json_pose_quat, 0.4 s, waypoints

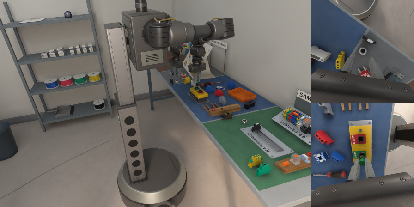R 396 28 120, 0 0 -100, -99 -17 0, 15. L 356 318 76, 0 0 -100, -34 94 0, 41. Base. Camera -192 -1201 698, 19 86 -48, 96 -26 -8
{"right": {"position": [0.396, 0.028, 0.120], "rotation": [0.001, -0.764, 0.645, 0.001], "gripper": 0.015}, "left": {"position": [0.356, 0.318, 0.076], "rotation": [0.000, 0.171, -0.985, 0.000], "gripper": 0.041}, "base": [0.000, 0.000, 0.000]}

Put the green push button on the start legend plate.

{"right": {"position": [0.397, 0.028, 0.114], "rotation": [0.002, -0.764, 0.645, 0.001], "gripper": 0.000}}
